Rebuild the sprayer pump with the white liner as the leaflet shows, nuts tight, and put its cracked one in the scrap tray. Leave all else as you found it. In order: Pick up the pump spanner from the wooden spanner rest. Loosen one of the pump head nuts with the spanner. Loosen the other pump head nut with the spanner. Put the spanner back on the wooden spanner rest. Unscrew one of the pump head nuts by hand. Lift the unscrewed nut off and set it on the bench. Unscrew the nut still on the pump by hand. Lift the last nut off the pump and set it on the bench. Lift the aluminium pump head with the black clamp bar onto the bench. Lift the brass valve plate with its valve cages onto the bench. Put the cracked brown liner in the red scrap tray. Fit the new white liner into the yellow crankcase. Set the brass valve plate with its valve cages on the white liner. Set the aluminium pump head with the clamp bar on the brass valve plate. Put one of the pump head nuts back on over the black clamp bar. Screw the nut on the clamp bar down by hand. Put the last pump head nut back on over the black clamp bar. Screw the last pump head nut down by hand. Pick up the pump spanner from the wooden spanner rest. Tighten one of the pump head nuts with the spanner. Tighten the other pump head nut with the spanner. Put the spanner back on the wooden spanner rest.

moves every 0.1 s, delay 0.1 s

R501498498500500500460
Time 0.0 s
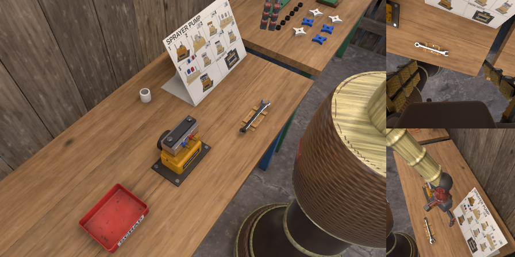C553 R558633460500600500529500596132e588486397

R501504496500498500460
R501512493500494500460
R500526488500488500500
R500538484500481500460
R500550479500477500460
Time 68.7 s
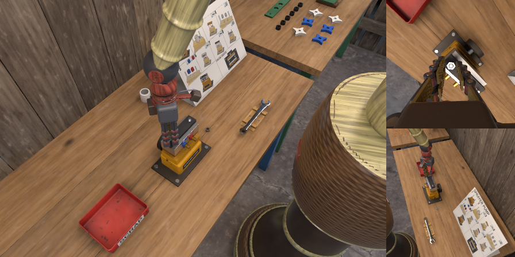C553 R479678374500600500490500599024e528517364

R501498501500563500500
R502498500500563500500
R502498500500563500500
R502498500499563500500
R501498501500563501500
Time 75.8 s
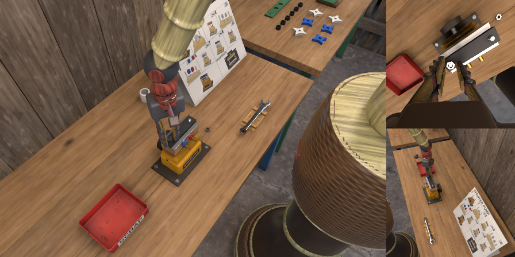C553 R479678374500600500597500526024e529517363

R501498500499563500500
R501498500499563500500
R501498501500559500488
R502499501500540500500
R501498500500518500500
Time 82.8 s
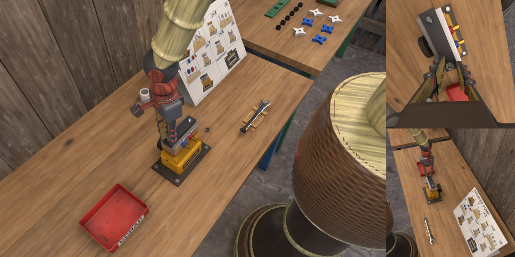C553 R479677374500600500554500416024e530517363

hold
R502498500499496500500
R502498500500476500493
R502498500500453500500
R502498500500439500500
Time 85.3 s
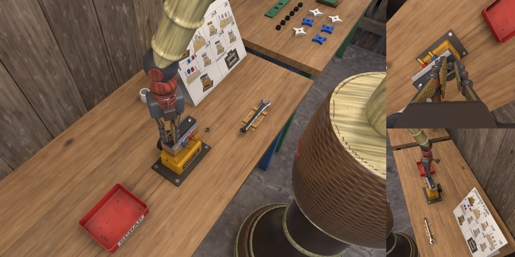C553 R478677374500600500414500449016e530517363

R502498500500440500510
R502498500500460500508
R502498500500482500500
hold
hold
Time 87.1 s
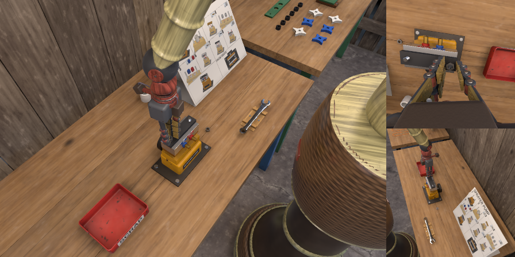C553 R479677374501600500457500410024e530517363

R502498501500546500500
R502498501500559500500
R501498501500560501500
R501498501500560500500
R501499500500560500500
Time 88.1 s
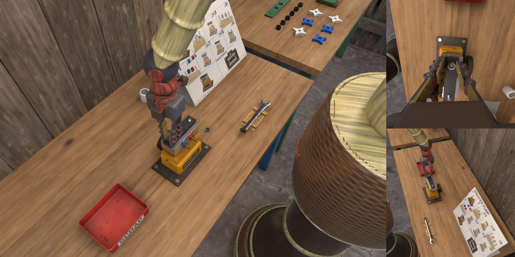C553 R479677374501600500419501558024e530517363

R501498501500561500500
R501498501500561500500
R502498501500560501500
R502498500500560501500
R502499500499560500500
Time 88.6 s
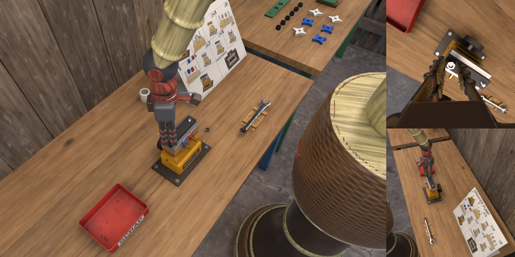C553 R479677374500600500510500600024e530517363

R501499500499560500500
R501499501500560500500
R501498501500560500500
R502498501500557500488
R502498501500539500500
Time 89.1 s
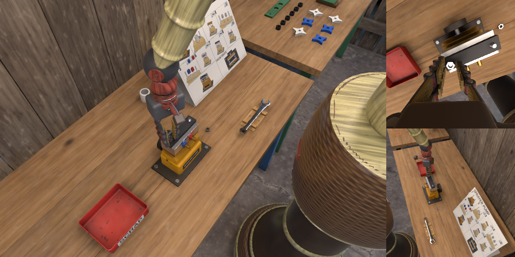C553 R479677374500600500591500542024e530517363

R501498500500518500500
R501498500
hold
hold
R503499501500496500500
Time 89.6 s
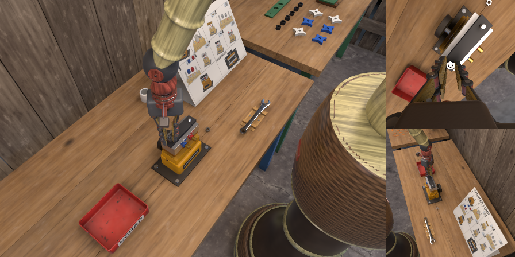C553 R478677374500600500600500508017e530517363

R502499501500476500500
R502498501500454500494
R502498501500441500500
R502498501500438500500
R502498501500438500500
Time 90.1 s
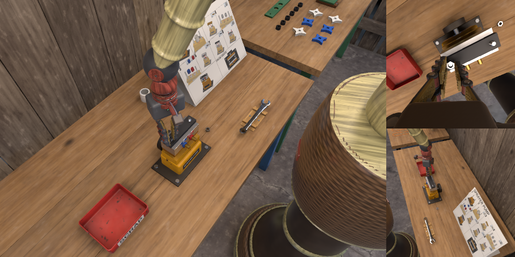C553 R479677374500600500583500556016e530517363

R502498500500438500500
R502498500500438500500
R501498500500438500500
R501498500500438500500
R501498500500438500500
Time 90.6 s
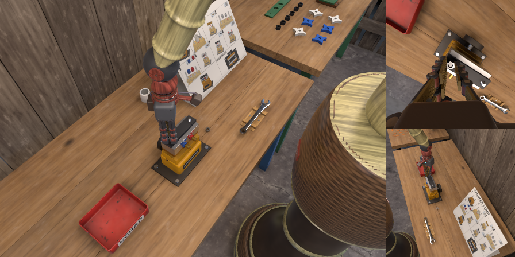C553 R479677374500600500490500600016e531517363

R502498499500438500500
R502498499500438500500
R502497499500437500500
R502497499500437500500
R502497499500438500500
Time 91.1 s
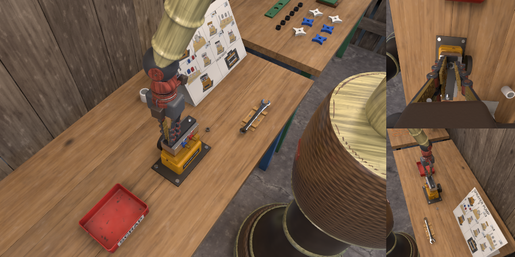C553 R478677374500600500408500539016e531517363

R502497499500442500490
R503498499499461500500
R503498499499482500500
R503496499
R503493499
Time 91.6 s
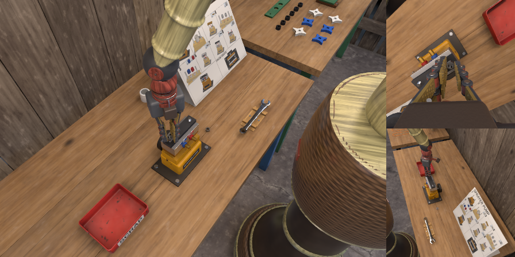C553 R478676374500600500407500463016e531516363

R503493499
R501495500500500500500
hold
hold
hold
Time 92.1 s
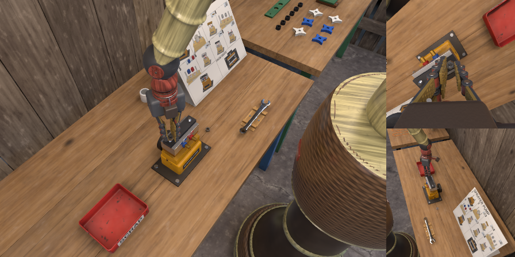C553 R479675374500600500408500462016e531515363

R503493499500503500500
R505488495500508500500
R509489488500519500500
R513496481500529500500
R517503473500541500500
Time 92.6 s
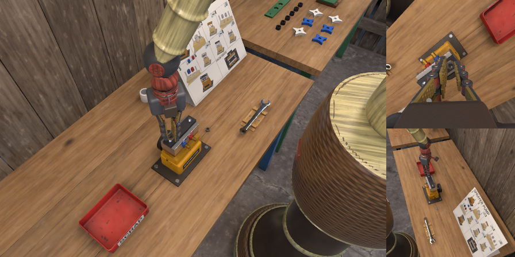C553 R480672372500600500404500473016e533512361

R519507468500550500500
R522512465499556500500
R521515467499557500500
R517522474499557500500
R512529483499556500500
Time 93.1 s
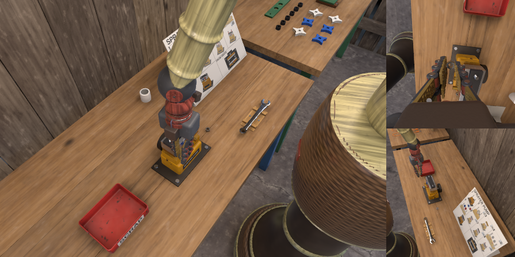C553 R490678355500600500422500562016e533514351

R508537489499557500500
R506541492499558500500
R506542493500559500500
R506541493500558501500
R507541492500558501500
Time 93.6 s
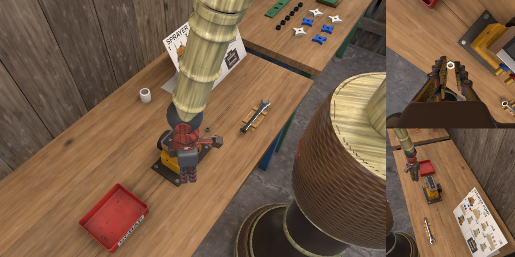C553 R493695350501600500500500600016e525527349

R507540493500557501500
R505535494500550501500
R504529495500542501500
R503521497500529501500
R503516498499517500500
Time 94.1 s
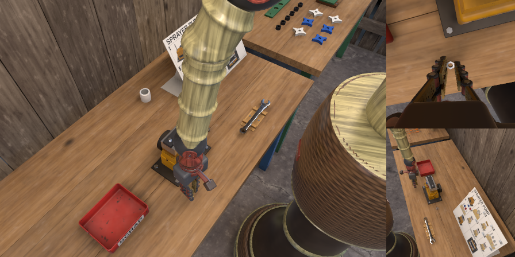C553 R495715346500600500578500563016e518543346

R502512500499508500500
R502509500
R501504501500501501500
hold
hold
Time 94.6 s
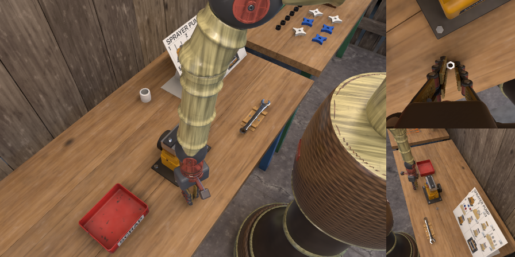C553 R496721345500600500587500549016e517549346

R501501500500500500512
hold
hold
hold
hold
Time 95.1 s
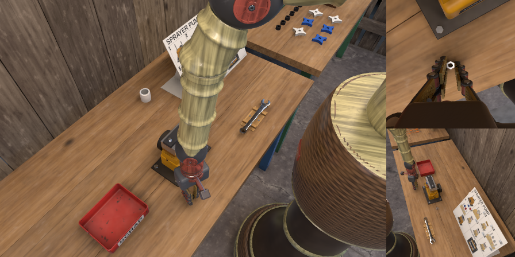C553 R496721345500600500588500548016e517549346

hold
hold
hold
hold
hold
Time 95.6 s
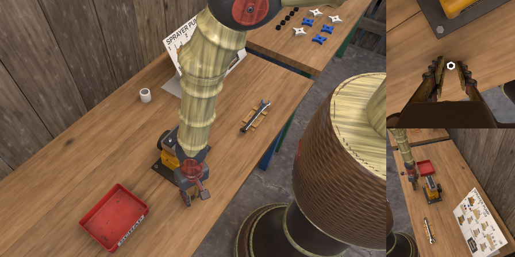C553 R495721345500600500587500549028e517550346

R502488501500499500540
R501475503500497500540
R499458507500490500540
R498447512500483500540
R496439516500478500540
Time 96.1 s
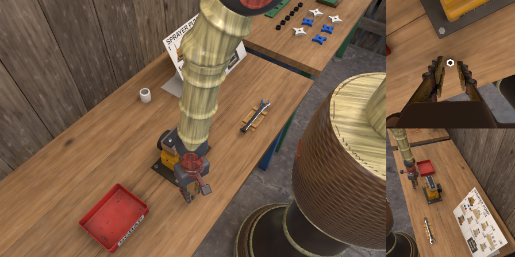C553 R496713346500600500584500554029e519542347

R496436518500476500537
R496437518500475499500
R496441519500473499500
R495455522500468499500
R494468527500462500500
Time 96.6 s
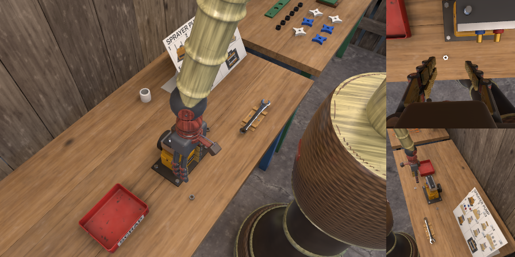C553 R493684354500600499556501583069e531516352

R494479532501454500500
R492483536501449500500
R493492538501445500500
R493499538501444500500
R494503535501448500500
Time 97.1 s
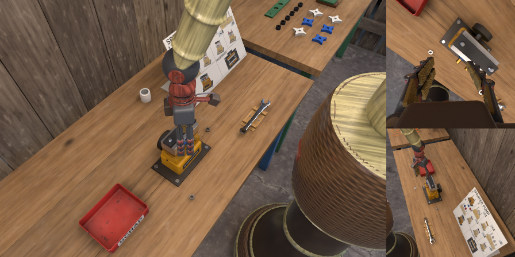C553 R489673370500600499480501598071e536510361

R493503531501455500500
R496502523500466500500
R498501515500477500500
R500499507501488501500
R501499502501496501500
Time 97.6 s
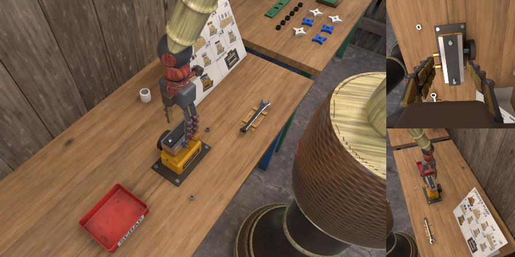C553 R486675383501600499421501562071e535514370

hold
hold
hold
hold
R500505501
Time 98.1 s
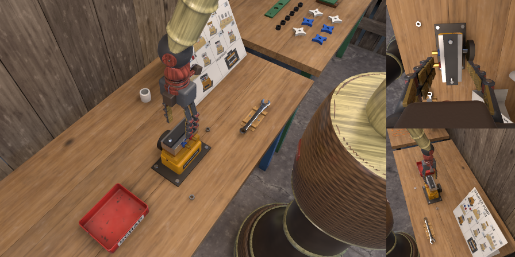C553 R486675384500600500419500559071e535514370

R500512501
R501516501
R501515501
R501513501
R501511500
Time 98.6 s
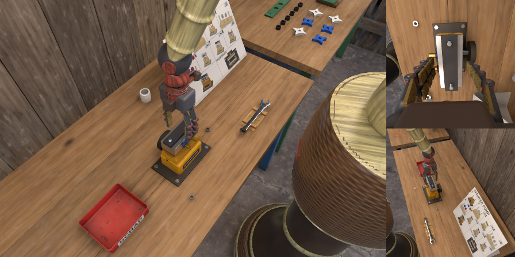C553 R486682384500600500419501559071e532518371

R501505500
R502501500
R501498501
R502498501500501500460
R501499501500501500460
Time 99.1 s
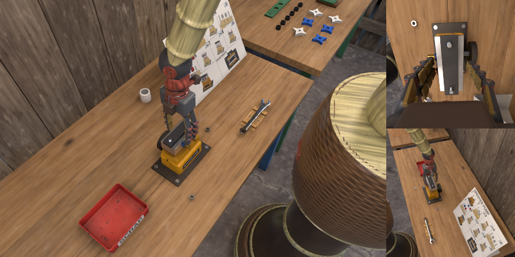C553 R486685384500600500419500559071e530521371

R501499501500500500460
hold
R501498500
R501498500500500500460
R501498500500500500460e494500503
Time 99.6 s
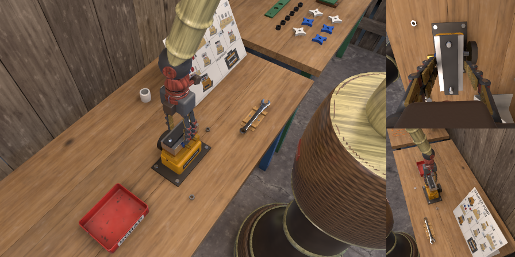C553 R486685384500600500420500559058e530521371

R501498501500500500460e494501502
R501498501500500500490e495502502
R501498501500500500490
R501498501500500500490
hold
